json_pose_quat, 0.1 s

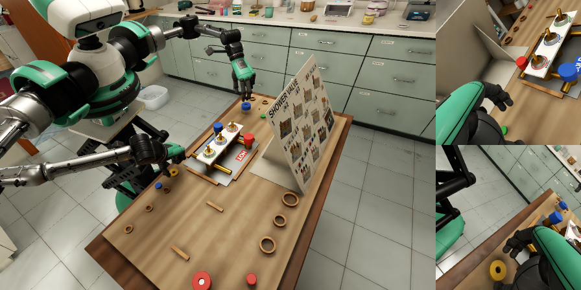R 378 -166 50, 0 -1 -100, -8 100 -1, 46, tips 15 16 124, 24 78 125, 6 77 125, -10 40 66, -22 39 59. L 527 208 142, 0 0 -100, -70 71 0, 55, tips 15 -12 125, 24 -82 125, 6 -82 126, -10 -41 66, -21 -39 59. Base. Camera 738 -545 604, -30 66 -69, 94 34 -8
{"right": {"position": [0.378, -0.166, 0.050], "rotation": [0.002, 0.038, -0.999, 0.003], "gripper": 0.046, "thumb": [0.015, 0.016, 0.124], "index": [0.024, 0.078, 0.125], "middle": [0.006, 0.077, 0.125], "ring": [-0.010, 0.040, 0.066], "little": [-0.022, 0.039, 0.059]}, "left": {"position": [0.527, 0.208, 0.142], "rotation": [0.000, 0.380, -0.925, 0.000], "gripper": 0.055, "thumb": [0.015, -0.012, 0.125], "index": [0.024, -0.082, 0.125], "middle": [0.006, -0.082, 0.126], "ring": [-0.010, -0.041, 0.066], "little": [-0.021, -0.039, 0.059]}, "base": [0.000, 0.000, 0.000]}

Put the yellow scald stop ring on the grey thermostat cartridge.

{"right": {"position": [0.379, -0.166, 0.033], "rotation": [0.002, 0.037, -0.999, 0.002], "thumb": [0.015, 0.017, 0.125]}, "left": {"gripper": 0.056, "thumb": [0.015, -0.011, 0.125], "index": [0.023, -0.082, 0.125]}}
